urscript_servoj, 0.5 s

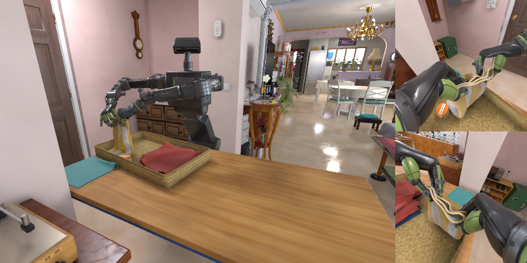R joints 75 80 -88 113 85 -27 32, 480 -271 978, 7 47 -88, 98 12 15, 4, tips 17 31 125, 22 50 125, 5 50 126, -12 47 122, -28 104 102. L joints 90 11 -100 88 64 -27 72, 493 -182 1008, -17 -54 -83, -85 50 -15, 4, tips 16 -32 126, 22 -52 126, 4 -51 125, -12 -47 122, -28 -49 109. Torso joints 445. Base. Camera 1272 706 1295, -85 -43 -31, -45 89 -1
servoj([1.3170, 1.3965, -1.5406, 1.9704, 1.4762, -0.4754, 0.5656]) # right
rq_move(244) # right
set_thumb([0.017, 0.031, 0.125]) # right
set_index([0.022, 0.050, 0.125]) # right
set_middle([0.005, 0.050, 0.126]) # right
set_ring([-0.012, 0.047, 0.122]) # right
set_little([-0.028, 0.104, 0.102]) # right
servoj([1.5684, 0.2001, -1.7496, 1.5372, 1.1225, -0.4798, 1.2621]) # left
rq_move(245) # left
set_thumb([0.016, -0.032, 0.126]) # left
set_index([0.022, -0.052, 0.126]) # left
set_middle([0.004, -0.051, 0.125]) # left
set_ring([-0.012, -0.047, 0.122]) # left
set_little([-0.028, -0.049, 0.109]) # left
set_torso([0.445])
set_base([0.000, 0.000, 0.0000])

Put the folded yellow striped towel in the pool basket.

servoj([1.2322, 1.4611, -1.5772, 2.0801, 1.2662, -0.3696, 0.6877]) # right
rq_move(255) # right
set_thumb([0.017, 0.050, 0.118]) # right
set_index([0.020, 0.040, 0.121]) # right
set_middle([0.004, 0.046, 0.123]) # right
set_ring([-0.012, 0.048, 0.122]) # right
set_little([-0.028, 0.104, 0.103]) # right
servoj([1.4335, 0.2612, -1.6943, 1.7018, 0.7973, -0.5644, 1.4539]) # left
rq_move(255) # left
set_thumb([0.017, -0.056, 0.117]) # left
set_index([0.020, -0.040, 0.121]) # left
set_middle([0.004, -0.046, 0.123]) # left
set_base([0.000, 0.000, 0.0001])
